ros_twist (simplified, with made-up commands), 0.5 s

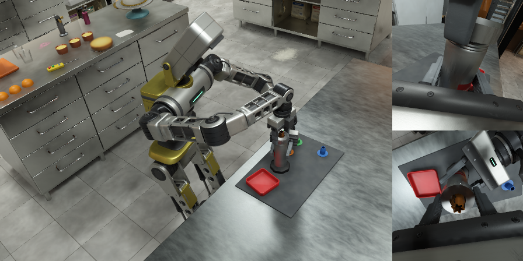R 464 19 176, 0 0 -100, 29 96 1, 58. L 467 2 103, 17 -98 -9, -98 -17 0, 51. Base. Camera 825 -1008 1157, -45 61 -65, 85 51 -12

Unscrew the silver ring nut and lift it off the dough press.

right_twist: {linear: {x: 0.000, y: 0.000, z: 0.004}, angular: {x: -0.01, y: 0.00, z: 1.63}}
right_gripper: {position: 0.049}
left_twist: {linear: {x: 0.000, y: 0.000, z: 0.000}, angular: {x: 0.00, y: 0.00, z: 0.00}}
left_gripper: {position: 0.041}
cmd_vel: {linear: {x: 0.000, y: 0.000}, angular: {z: 0.000}}
